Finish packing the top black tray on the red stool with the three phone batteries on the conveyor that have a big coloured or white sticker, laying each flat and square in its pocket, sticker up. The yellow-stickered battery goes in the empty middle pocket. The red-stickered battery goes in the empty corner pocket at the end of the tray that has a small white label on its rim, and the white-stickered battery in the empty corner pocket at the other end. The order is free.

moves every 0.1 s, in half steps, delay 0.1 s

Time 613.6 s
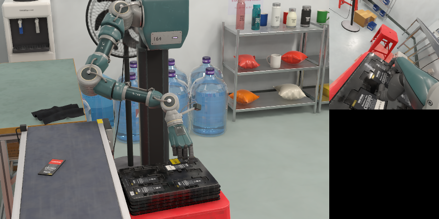C521 R519702647506600503530501404026t517519607i517575608m506545563r490543556l478542551e428635688

hold
R502504498
hold
hold
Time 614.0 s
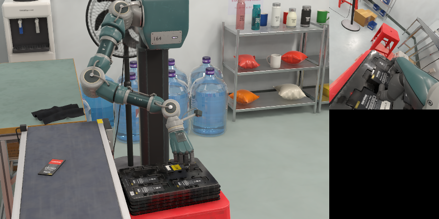C521 R519707647507600502529500404026t517519607i517575608m506545563r490543556l478542551e430637689

hold
R500516500498500502500
R498530500
R498534500
R500528498
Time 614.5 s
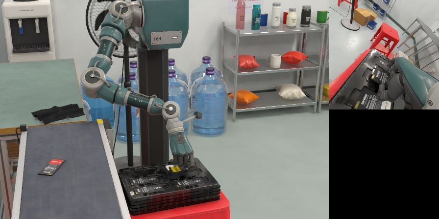C521 R519709647506600502529500404026t517519607i517575608m506545563r490543556l478542551e431638690

R502524498
R502524500500500502500
R500520500
R500518500
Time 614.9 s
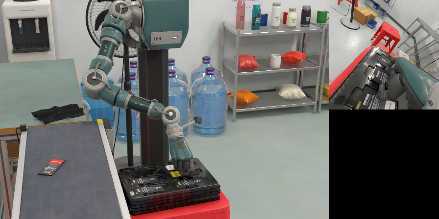C521 R519715647505600502529500404026t517519607i517575608m506545563r490543556l478542551e432640691

hold
R500512500
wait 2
R500508498t501507498i501493498
R500504498t500500501i500499500
R500502500t500499500i500501500
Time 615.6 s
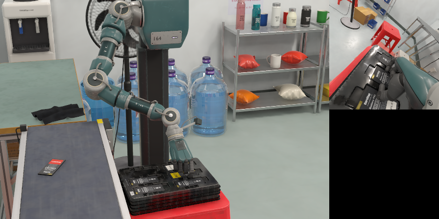C521 R519715647505600502529500404026t517519607i517575608m506545563r490543556l478542551e432640691

R500500500t499498500i499502500
R502496500t499497500i499503500
R502488498t499496503i499504502m500500501r500500501l500500501
R502466498t499494506i499506506m500499505r500498503l501498503e485482489
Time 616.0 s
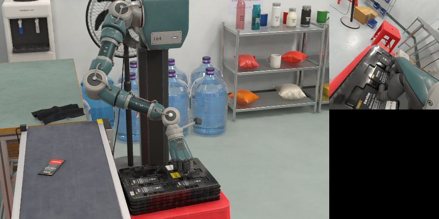C521 R518714648505600502529500404029t516517607i516577608m506545563r490543556l478542551e432640691

R497442496m500500506r500499503l501498506e476472482
R486418493m500500506r500498506l501499503e463462481
R475404487m500500505r500500504l501498503e454456483
R459400478500504500500m500499504r500500503l501499503e444450487
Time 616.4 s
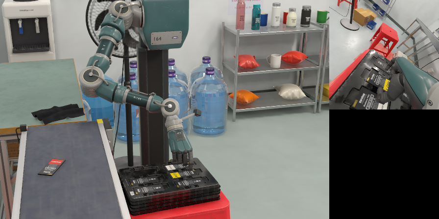C521 R517703647505600502529500404037t515511613i515582614m506545569r490541560l478540556e428636688

R448410474500508500500m500499503r500500502l501499503e441450492
R446424474497520496500m500499502r500500502
R451436477497530495500l500500501
R453442481494538493500r500499501l500500501
